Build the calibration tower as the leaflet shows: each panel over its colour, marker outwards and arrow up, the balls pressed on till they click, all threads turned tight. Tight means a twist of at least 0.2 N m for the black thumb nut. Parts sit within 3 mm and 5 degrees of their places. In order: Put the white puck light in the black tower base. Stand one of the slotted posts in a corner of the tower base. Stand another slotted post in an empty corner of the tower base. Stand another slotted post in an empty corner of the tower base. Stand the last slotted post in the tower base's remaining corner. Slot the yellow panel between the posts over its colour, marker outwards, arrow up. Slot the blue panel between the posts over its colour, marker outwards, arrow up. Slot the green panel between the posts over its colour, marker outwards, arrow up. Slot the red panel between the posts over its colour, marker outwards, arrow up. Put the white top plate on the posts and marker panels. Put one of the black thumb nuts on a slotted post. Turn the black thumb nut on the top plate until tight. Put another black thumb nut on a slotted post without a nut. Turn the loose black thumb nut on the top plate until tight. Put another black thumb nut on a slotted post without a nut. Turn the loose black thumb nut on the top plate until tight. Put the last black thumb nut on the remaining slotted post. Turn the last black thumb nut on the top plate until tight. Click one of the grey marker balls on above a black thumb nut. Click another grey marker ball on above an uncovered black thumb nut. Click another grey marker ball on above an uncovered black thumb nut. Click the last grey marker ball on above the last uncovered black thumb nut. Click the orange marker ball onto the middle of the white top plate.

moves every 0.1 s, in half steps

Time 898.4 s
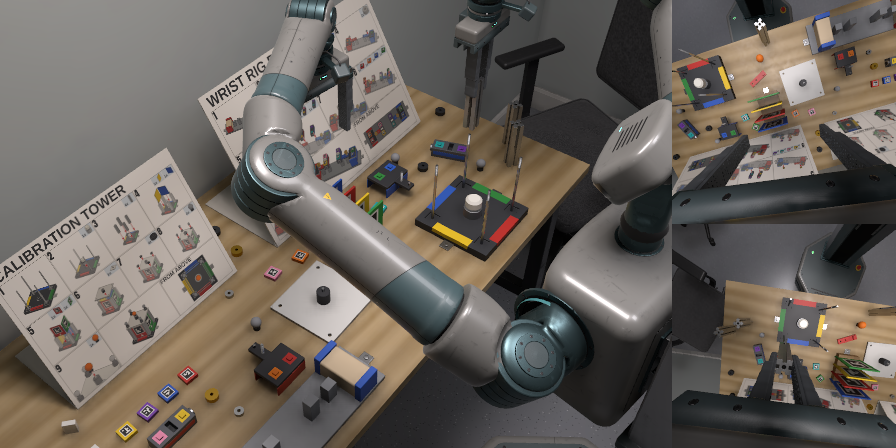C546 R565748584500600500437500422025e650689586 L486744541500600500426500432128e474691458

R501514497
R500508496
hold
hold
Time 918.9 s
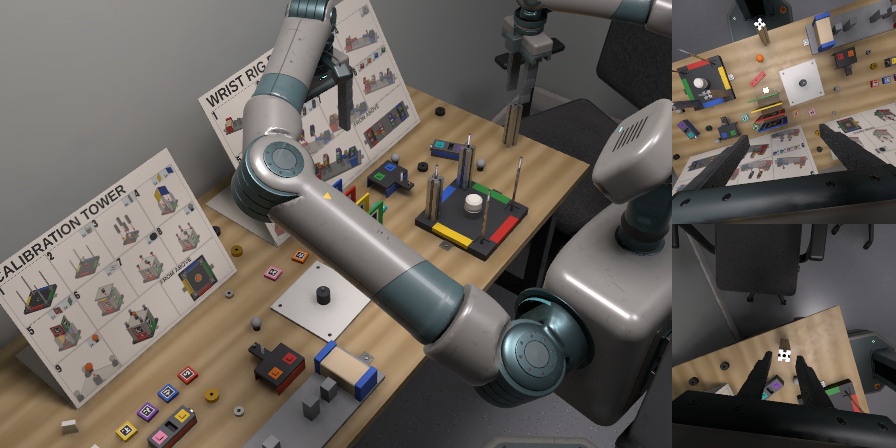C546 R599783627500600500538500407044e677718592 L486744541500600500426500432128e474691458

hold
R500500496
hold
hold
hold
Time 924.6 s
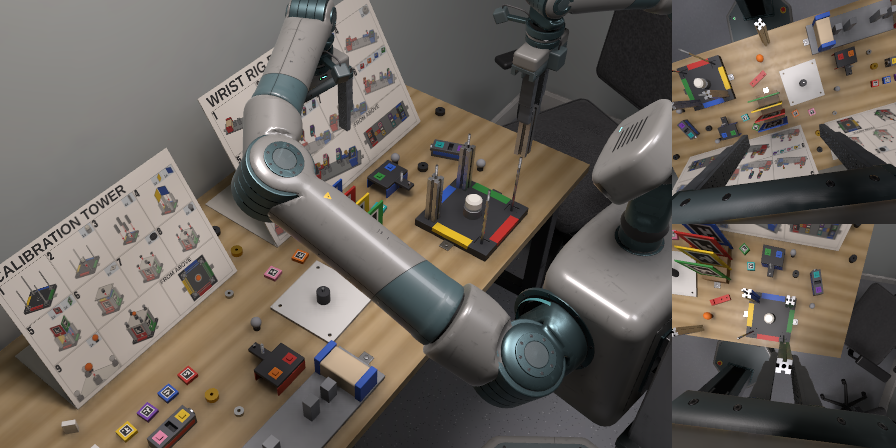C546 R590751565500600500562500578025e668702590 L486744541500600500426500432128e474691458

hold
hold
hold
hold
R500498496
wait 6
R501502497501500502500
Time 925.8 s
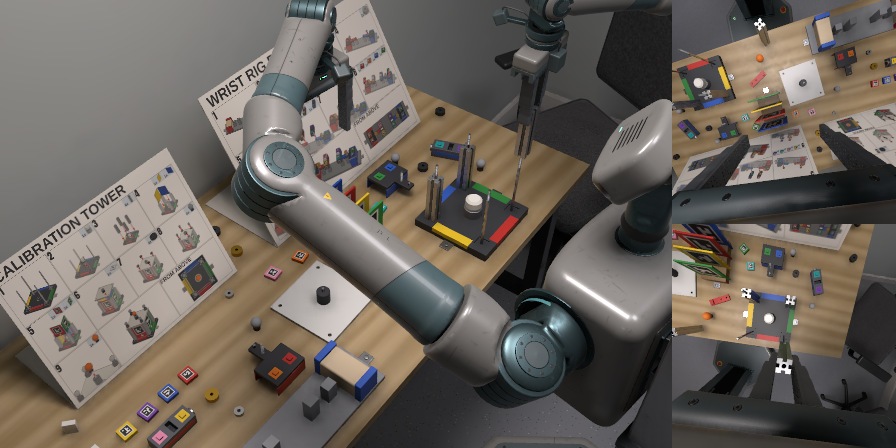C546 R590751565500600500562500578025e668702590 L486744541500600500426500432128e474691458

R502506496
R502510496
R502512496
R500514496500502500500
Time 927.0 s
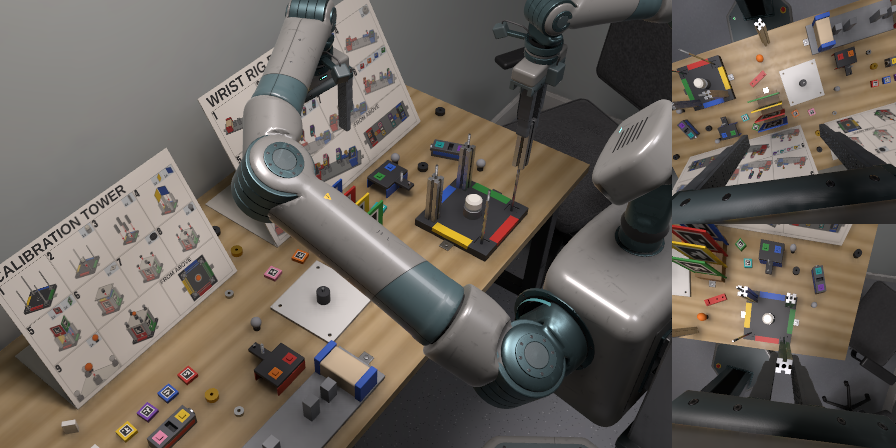C546 R590760565500600501563500578025e669706591 L486744541500600500426500432128e474691458

R501600497e503544512
R501612497e502554515
R501616497e500560516
R501612497e499556514
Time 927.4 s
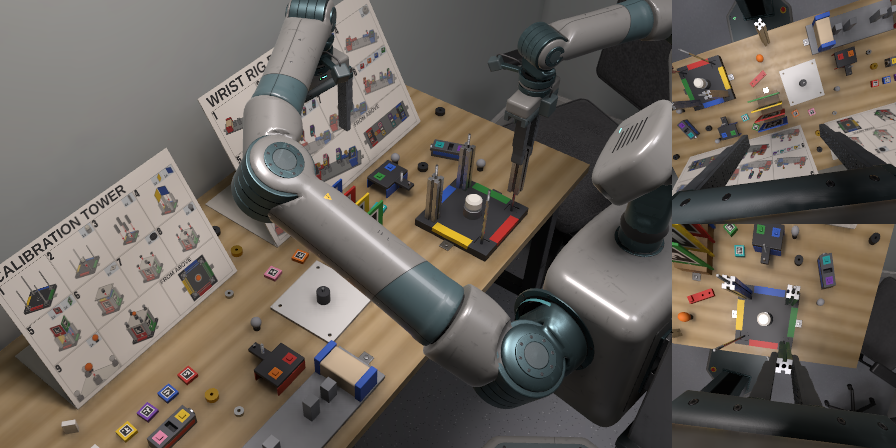C546 R590779565500600500563500577025e670714593 L486744541500600500426500432128e474691458

R501602497e495550512
R501578497
R501550497
R501524497
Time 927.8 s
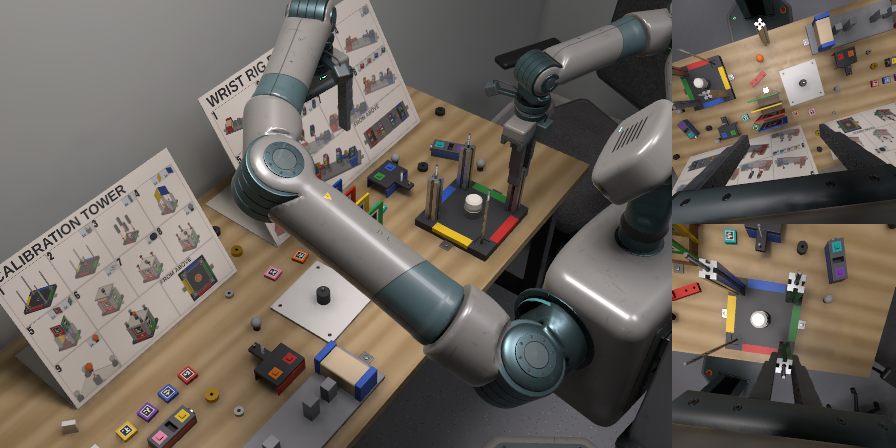C546 R590791565499600500563500578025e669721595 L486744541500600500426500432128e474691458

hold
hold
hold
R501502497500500500513
R501498497
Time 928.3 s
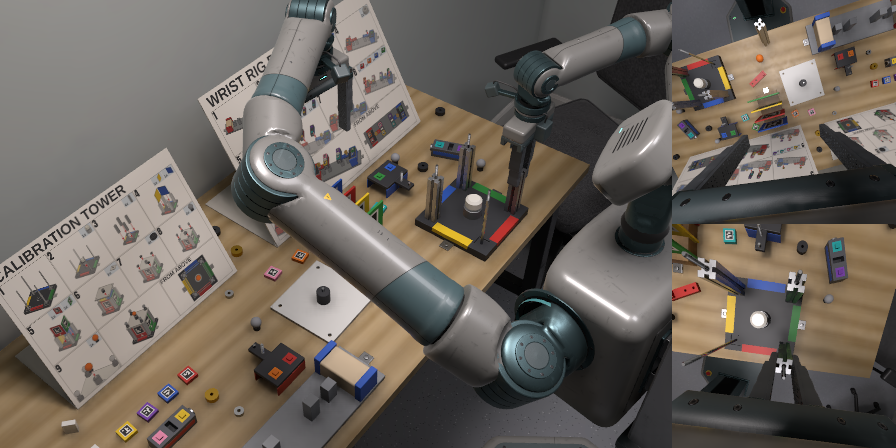C546 R590792565499600500563500578036e669721595 L486744541500600500426500432128e474691458

hold
hold
hold
hold
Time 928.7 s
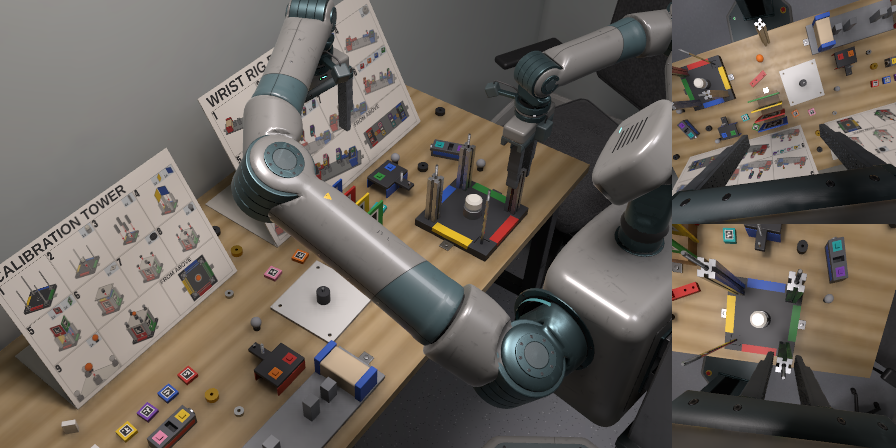C546 R590792565499600500563500578038e669721595 L486744541500600500426500432128e474691458

hold
R501470497
R501440497
R501402497
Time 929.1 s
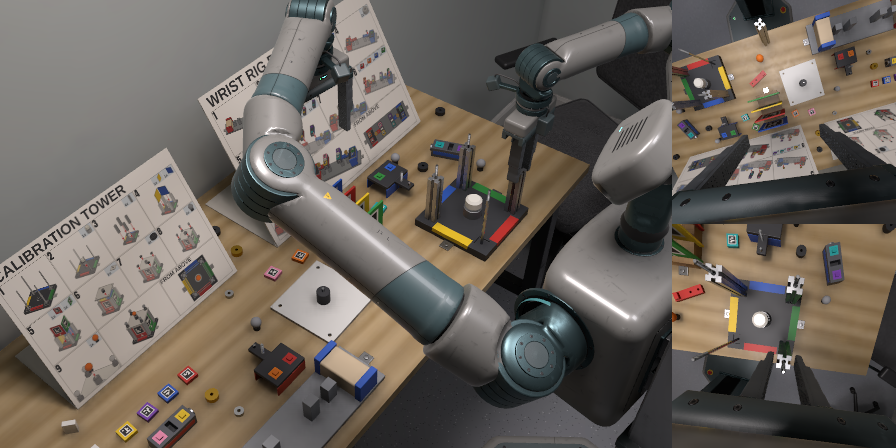C546 R590786565499600500563500577038e670720594 L486744541500600500426500432128e474691458

R498384492500498500503e496444489
R482388469500494500500e466434490
R461410442500490500500e434434495
R442448413499484498500e398444500
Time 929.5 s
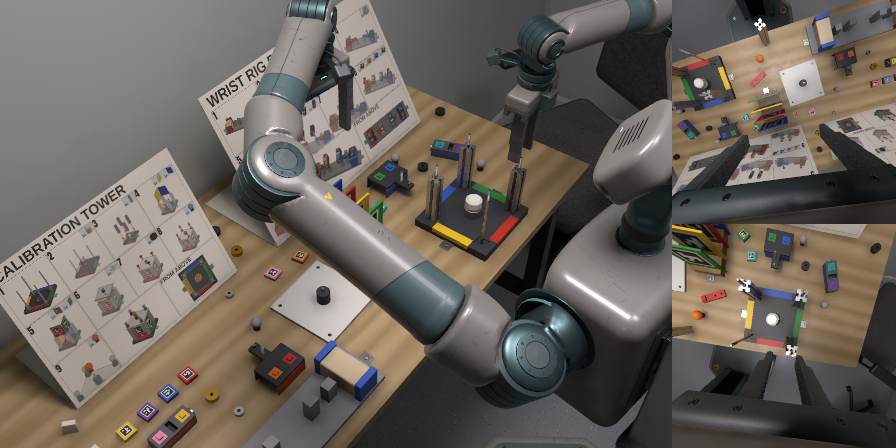C546 R586769560499600501560500580041e666709593 L486744541500600500426500432128e474691458

R428480396499482498503e374450500
R421500386499480498500e358458495
R421508382500480500500e351462488
R420510380500480500500e347468481
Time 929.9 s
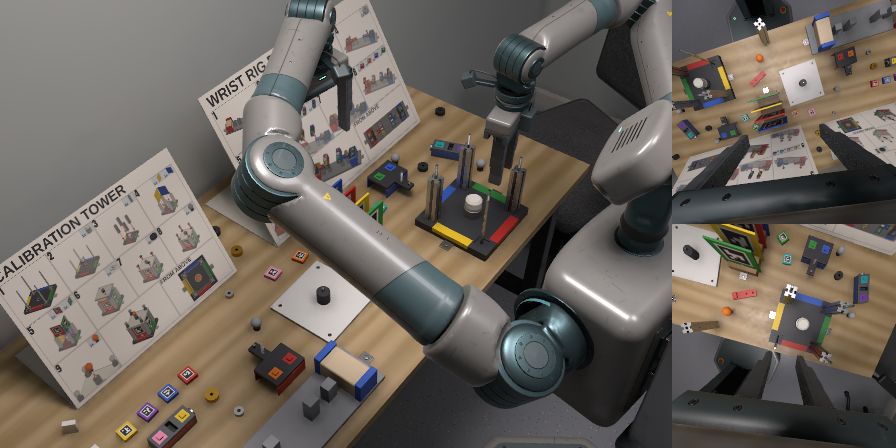C546 R573769541500600501551499586044e644701592 L485745541500600500426500432128e474691458

R420510380498480501500e347474472
R420512380498480501500e348478462
R419512383498480501500e350482454
R421512382498480501500e354486444
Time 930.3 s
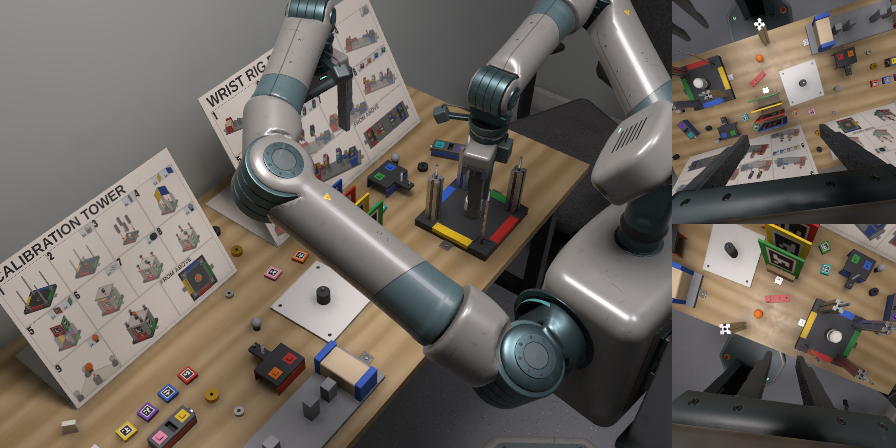C546 R559771522500600501540499592044e617696586 L485744541500600500426500432128e474691458

R421510382498480501500e359490437
R421510382498480501500e363496429
R423512385498482501500e370502425
R431524399498484501500e386514432
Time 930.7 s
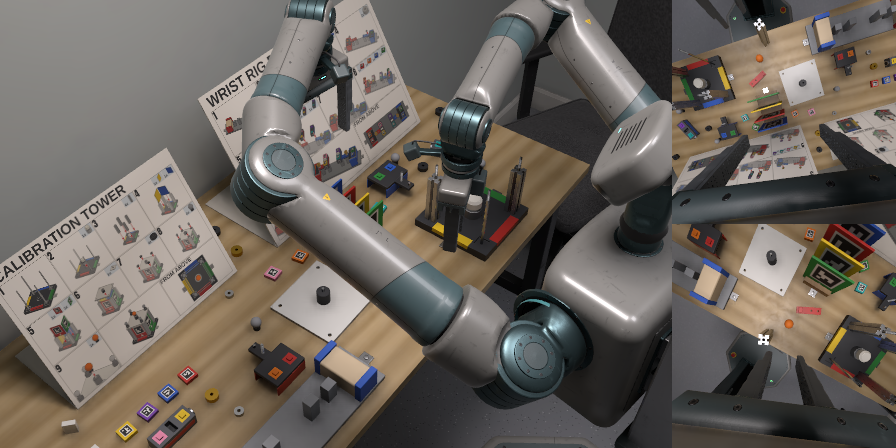C546 R547773504500600500531499595044e593693574 L485744541500600500426500432128e474691458

R444536417499488503500e407522444
R464544447499492503500e438528465
R484544472
R498536492
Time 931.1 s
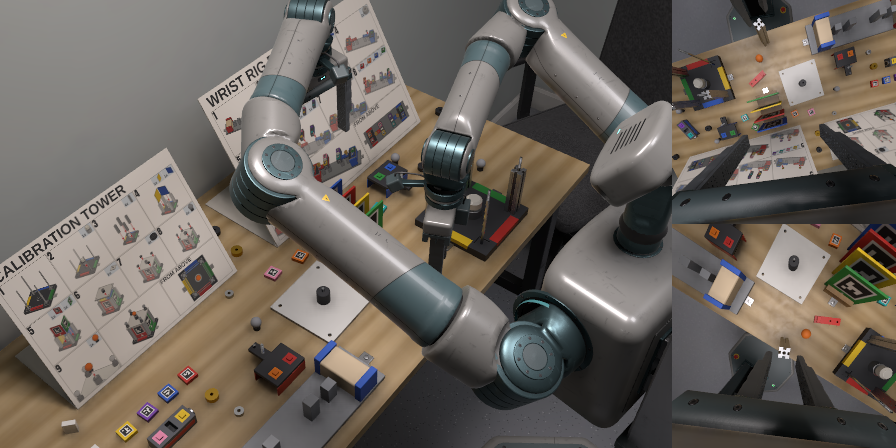C546 R540780493500600500526500597044e580697566 L485745541500600500426500432128e474691458

R503526498
R503516501
R502510499
hold
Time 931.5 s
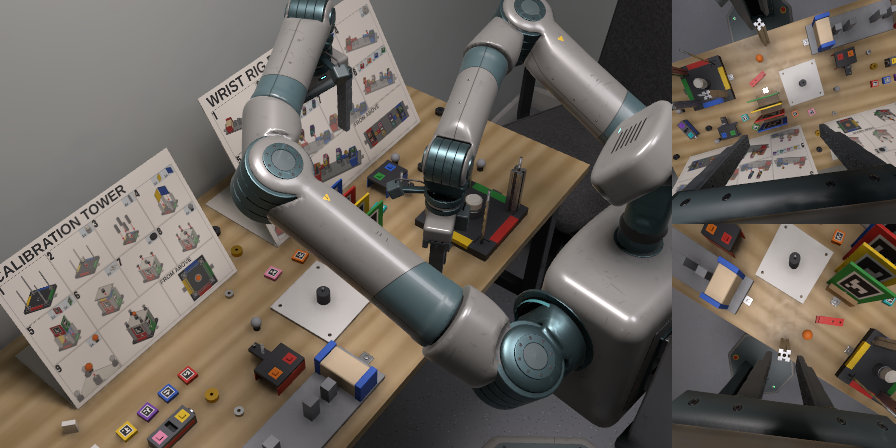C546 R540783493500600500525500597044e579699566 L485744541500600500426500432128e474691458

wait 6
R503500501
hold
hold
R504518500
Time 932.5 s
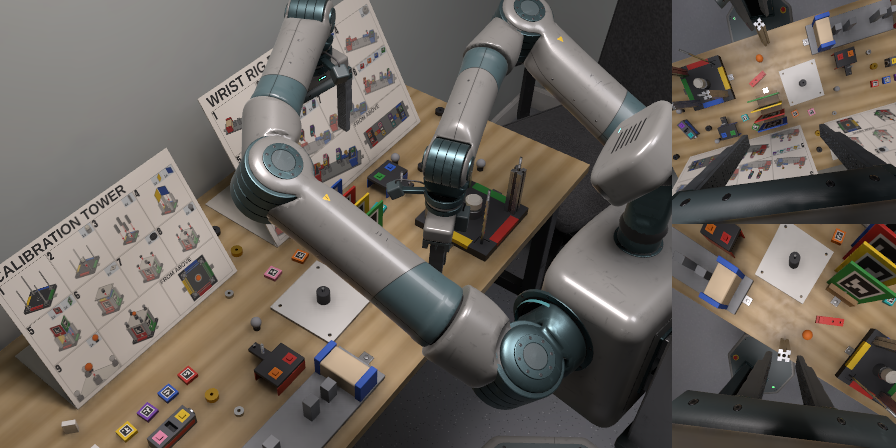C546 R540784494500600500525500597044e579699566 L485744541500600500426500432128e474691458

R504538500
R504554500
R503556501
R503548501500498500500e488530503
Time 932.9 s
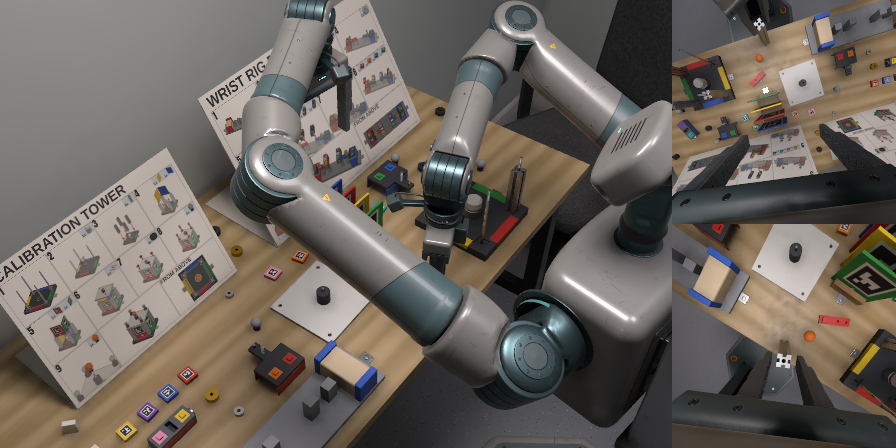C546 R540793494500600500525500597044e577705567 L485745541500600500426500432128e474691458

R503536501
R504520500
R503512498500500500500
R502504499
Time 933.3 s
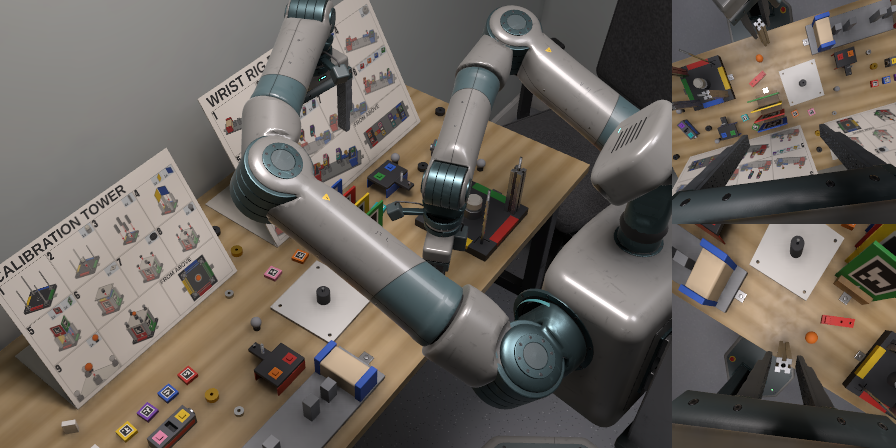C546 R540796494500600500525500597044e576707567 L485744541500600500426500432128e474691458

hold
hold
hold
R502498499500500500460
R502498499500500500460
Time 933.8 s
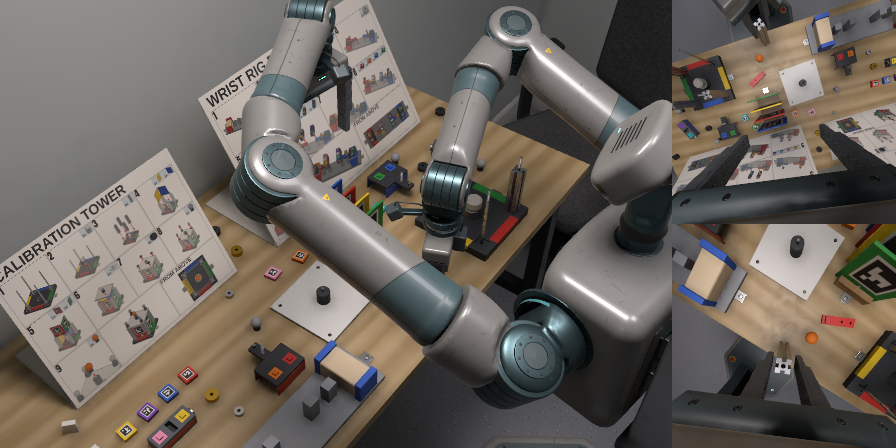C546 R540797494500600500525500597025e576707567 L485744541500600500426500432128e474691458

R502498499500500500475
hold
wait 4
R504472500
R505444501500502500500
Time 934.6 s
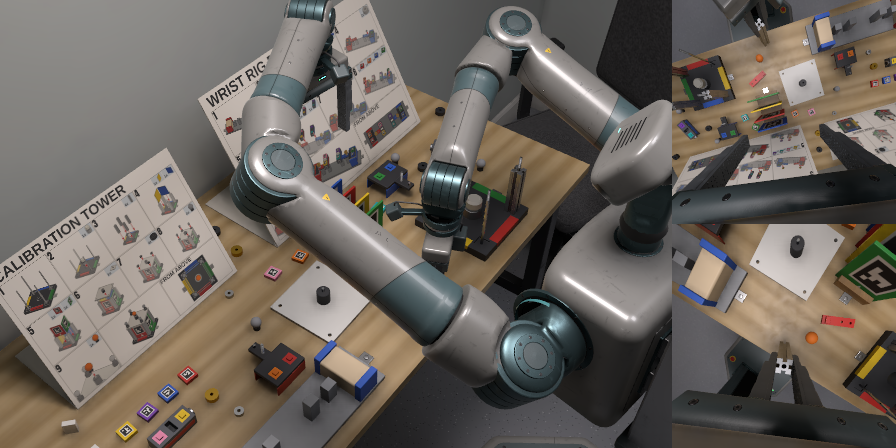C546 R540796494500600500525500597025e576707567 L485745541500600500426500432128e474691458

R511412510500506500500
R518394522500512500500e553438515
R528386539500518500500e574430524
R537386555500520500500
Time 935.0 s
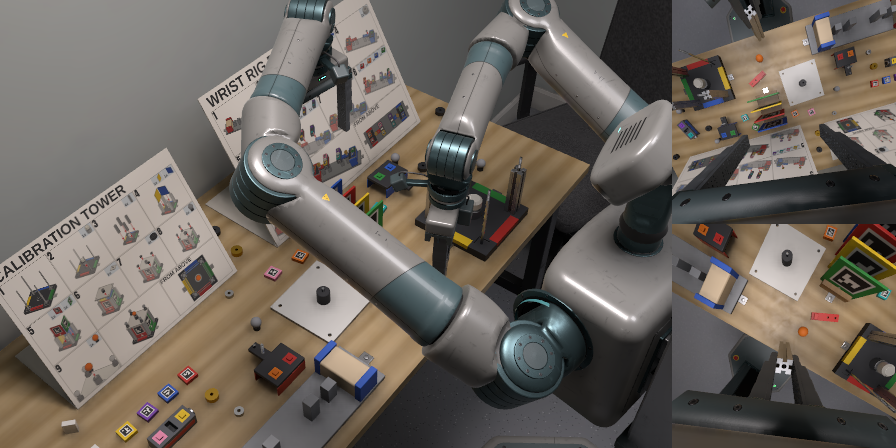C546 R541782496500600500529500596025e584697569 L485744541500600500426500432128e474691458

R547396568500522500500
R553404578500522500500
R560414586502522499500
R562422589502522499500e619478544
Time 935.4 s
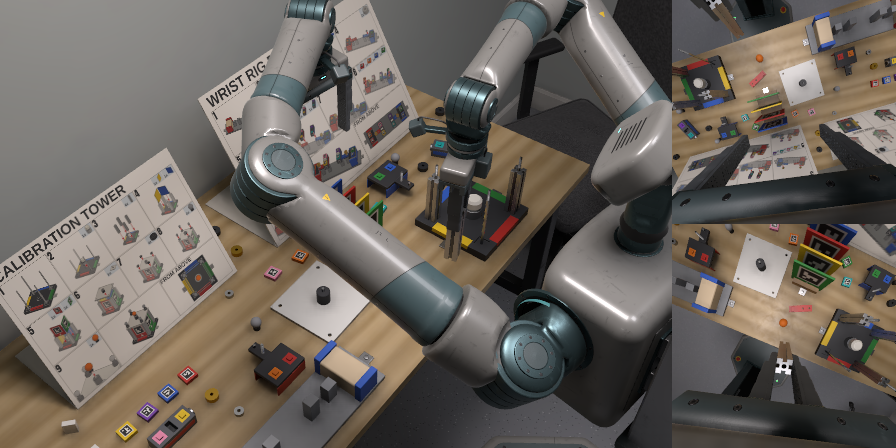C546 R549765508499600500541501591025e602689576 L485744541500600500426500432128e474691458

R565428594501522497500e622484542
R566432596499522498500e625492538
R567434598500522500500e624498534
R566440596502522499500e617506529
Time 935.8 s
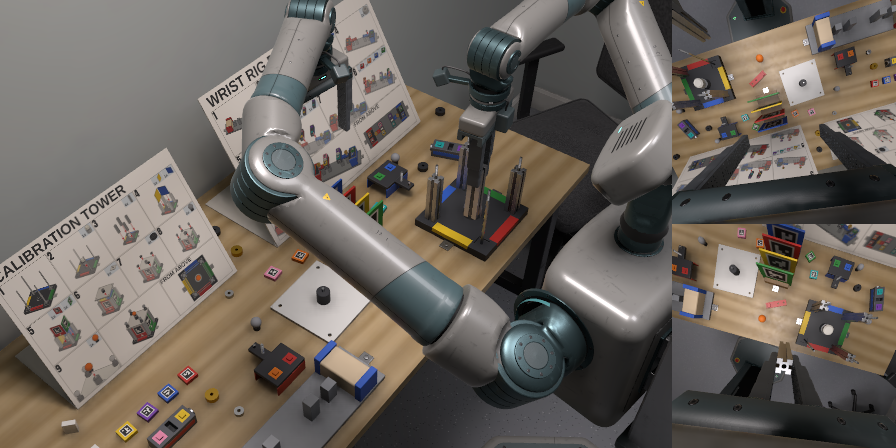C546 R559753524500600499552501585025e624687583 L485744541500600500426500432128e474691458

R561454592502520499500e605512524
R554470580502518499500e587518521
R536498553e556520516
R518520527e523522512
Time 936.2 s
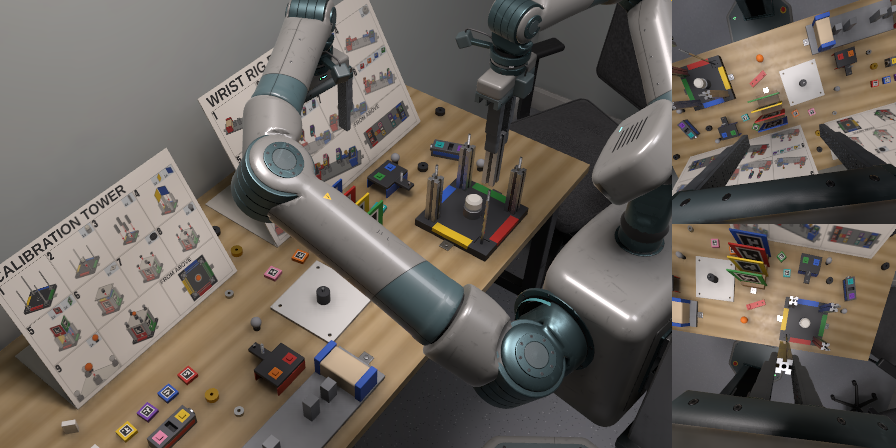C546 R569746539500600499562501579025e640689587 L486744541500600500426500432128e474691458

R506528506e503518510
R500524500e497514506
R499516498
hold
